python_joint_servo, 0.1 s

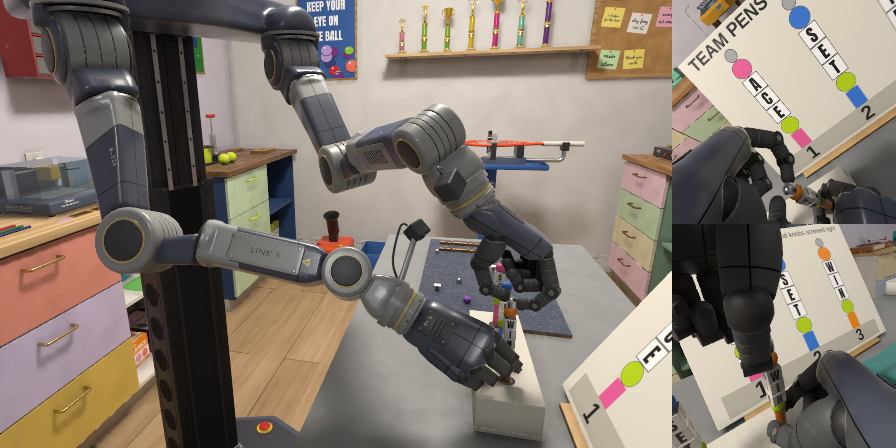R joints 4 31 -42 55 -11 -19 91, 666 20 78, 38 65 -66, 91 -39 14, 0, tips 16 36 124, 16 57 125, 7 45 64, -10 43 56, -22 42 51. L joints -20 54 -13 47 -20 -79 57, 663 27 157, 0 -1 -100, -89 -45 0, 0, tips 9 -37 106, 27 -56 109, 6 -45 79, -10 -41 70, -22 -40 62. Torso joints 667. Base. Camera 826 -493 412, -64 72 -28, 75 66 -2
right.servo_j([0.073, 0.546, -0.734, 0.960, -0.199, -0.332, 1.589])
right.gripper.move(0.000)
right.move_thumb(0.016, 0.036, 0.124)
right.move_index(0.016, 0.057, 0.125)
right.move_middle(0.007, 0.045, 0.064)
right.move_ring(-0.010, 0.043, 0.056)
right.move_little(-0.022, 0.042, 0.051)
left.servo_j([-0.346, 0.938, -0.225, 0.823, -0.348, -1.376, 0.987])
left.gripper.move(0.000)
left.move_thumb(0.009, -0.037, 0.106)
left.move_index(0.027, -0.056, 0.109)
left.move_middle(0.006, -0.045, 0.079)
left.move_ring(-0.010, -0.041, 0.070)
left.move_little(-0.022, -0.040, 0.062)
torso.move(0.667)
base.move(0.000, 0.000, 0.000)

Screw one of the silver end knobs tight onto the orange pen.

right.servo_j([0.074, 0.545, -0.734, 0.961, -0.200, -0.333, 1.589])
right.move_thumb(0.016, 0.042, 0.122)
right.move_index(0.017, 0.049, 0.122)
right.move_little(-0.021, 0.042, 0.051)
left.servo_j([-0.347, 0.936, -0.226, 0.827, -0.348, -1.377, 0.987])
left.gripper.move(0.003)
left.move_thumb(0.009, -0.033, 0.106)
left.move_index(0.027, -0.059, 0.108)
left.move_little(-0.021, -0.040, 0.062)
